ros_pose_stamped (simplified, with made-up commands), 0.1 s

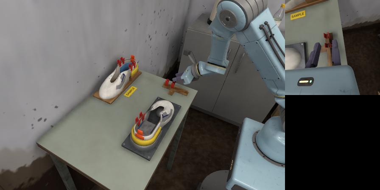R 526 -148 74, 80 0 -60, 0 -100 0, 32. Camera 325 630 638, 33 -66 -67, -87 -49 5
pose: {position: {x: 0.5258, y: -0.1478, z: 0.0736}, orientation: {x: 0.895, y: 0.001, z: 0.445, w: 0.001}}
gripper: {position: 0.0317}

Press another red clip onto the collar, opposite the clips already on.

pose: {position: {x: 0.5343, y: -0.1410, z: 0.0546}, orientation: {x: 0.896, y: 0.002, z: 0.445, w: 0.001}}
